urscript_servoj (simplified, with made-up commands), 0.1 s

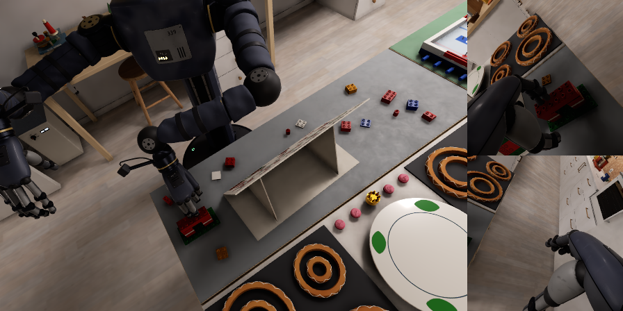R joints 85 43 -52 92 -112 92 -154, 609 -226 335, 0 0 -100, 97 25 0, 96, tips 15 -12 123, 21 106 124, 4 106 125, -13 107 122, -28 104 102. L joints 85 12 -96 90 49 -94 108, 578 18 99, 0 0 -100, -88 -48 0, 54, tips 15 -13 124, 24 -82 126, 7 -81 126, -10 -40 66, -22 -39 60. Torso joints 667. Base. Camera 893 267 796, -55 -12 -83, 4 98 -17
right: servoj([1.4811, 0.7556, -0.9150, 1.6062, -1.9493, 1.5980, -2.6911])
right: rq_move(0)
right: set_thumb([0.015, -0.012, 0.123])
right: set_index([0.021, 0.106, 0.124])
right: set_middle([0.004, 0.106, 0.125])
right: set_ring([-0.013, 0.107, 0.122])
right: set_little([-0.028, 0.104, 0.102])
left: servoj([1.4749, 0.2167, -1.6755, 1.5632, 0.8581, -1.6433, 1.8774])
left: rq_move(112)
left: set_thumb([0.015, -0.013, 0.124])
left: set_index([0.024, -0.082, 0.126])
left: set_middle([0.007, -0.081, 0.126])
left: set_ring([-0.010, -0.040, 0.066])
left: set_little([-0.022, -0.039, 0.060])
set_torso([0.667])
set_base([0.000, 0.000, 0.0000])

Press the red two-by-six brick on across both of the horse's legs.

right: servoj([1.4819, 0.7552, -0.9148, 1.6062, -1.9490, 1.5988, -2.6908])
left: servoj([1.4753, 0.1241, -1.6729, 1.4296, 0.8676, -1.6173, 1.8440])
left: rq_move(114)
left: set_thumb([0.015, -0.012, 0.124])
left: set_index([0.024, -0.081, 0.125])
left: set_middle([0.007, -0.080, 0.125])
left: set_ring([-0.010, -0.040, 0.065])
left: set_little([-0.021, -0.039, 0.060])
set_base([0.000, 0.000, -0.0002])
